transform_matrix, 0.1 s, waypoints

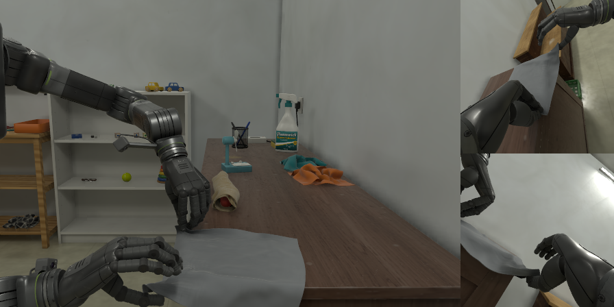R 443 -154 821, 90 13 -42, 42 6 91, 48, tips 15 15 124, 21 79 125, 4 79 125, -12 79 121, -27 81 109. L 451 65 821, 4 2 -100, -53 85 0, 0, tips 9 -42 124, 18 -48 125, 3 -49 126, -12 -47 122, -28 -49 109. Base. Camera 519 -664 1108, 4 98 -18, 100 -3 1
right matrix: -0.137 0.418 0.898 0.443 0.991 0.056 0.125 -0.154 0.002 0.907 -0.421 0.821; gripper: 0.048; thumb: 0.015 0.015 0.124; index: 0.021 0.079 0.125; middle: 0.004 0.079 0.125; ring: -0.012 0.079 0.121; little: -0.027 0.081 0.109
left matrix: -0.844 -0.534 0.044 0.451 -0.533 0.846 0.025 0.065 -0.051 -0.003 -0.999 0.821; gripper: 0.000; thumb: 0.009 -0.042 0.124; index: 0.018 -0.048 0.125; middle: 0.003 -0.049 0.126; ring: -0.012 -0.047 0.122; little: -0.028 -0.049 0.109
base: 0.000 0.000 0.000

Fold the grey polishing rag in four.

right matrix: -0.137 0.418 0.898 0.439 0.991 0.056 0.125 -0.152 0.002 0.907 -0.422 0.817; gripper: 0.033; thumb: 0.015 0.024 0.124; index: 0.021 0.070 0.125; middle: 0.004 0.070 0.125; ring: -0.012 0.071 0.121; little: -0.027 0.072 0.109
left matrix: -0.844 -0.534 0.044 0.451 -0.534 0.845 0.025 0.065 -0.051 -0.003 -0.999 0.821; thumb: 0.017 -0.062 0.116; index: 0.019 -0.036 0.120; middle: 0.004 -0.042 0.123; ring: -0.012 -0.048 0.122; little: -0.028 -0.050 0.109
